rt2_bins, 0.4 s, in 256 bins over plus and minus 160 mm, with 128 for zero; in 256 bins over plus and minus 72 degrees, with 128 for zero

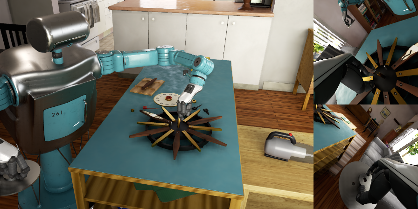R 519 -342 163, 1 0 -100, 91 42 0, 20, tips 17 22 107, 18 69 108, 6 45 62. L 580 326 90, 3 1 -100, -8 100 1, 14, tips 15 -26 124, 16 -68 125, 6 -43 73. Base. Camera 1141 -480 655, -59 66 -47, 74 67 1

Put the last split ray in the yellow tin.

0 128 128 128 128 128 128 241 128 128 128 128 128 128 128 128 128 61 123 124 128 130 127 205 128 128 128 128 128 128 128 128 128 128 128 128
